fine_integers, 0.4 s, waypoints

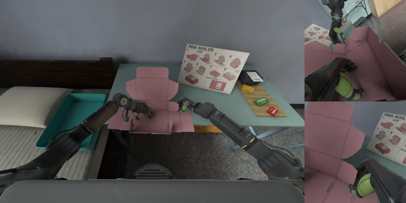R 505 -177 821, 8 43 -90, 100 -8 6, 32, tips 15 24 125, 21 71 126, 4 70 125, -12 71 122, -28 73 109. L 447 57 797, 1 0 -100, -18 98 -1, 65, tips 16 -8 124, 21 -87 125, 4 -88 125, -13 -90 122, -27 -89 109. Base. Head 0 53. Camera 95 -1 1432, 61 0 -79, 0 -100 0
50454,-17699,82084,-20599,-19352,-5332,3214,1539,2357,12454,2097,7093,12556,400,7050,12521,-1224,7083,12180,-2754,7322,10933,44713,5673,79679,-2761,31207,-69,6491,1568,-758,12392,2102,-8689,12513,391,-8809,12478,-1257,-8967,12193,-2680,-8860,10930,0,0,0,13,9183

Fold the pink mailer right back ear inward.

48113,-17075,82690,-21860,-20961,-5212,2618,1543,2573,12420,2097,6785,12546,402,6863,12499,-1225,6859,12185,-2765,7092,10937,44446,5950,78514,-2754,31265,46,6828,1462,-554,12407,2098,-8849,12517,382,-8875,12461,-1253,-8988,12193,-2772,-9127,10844,4,0,1,16,9181
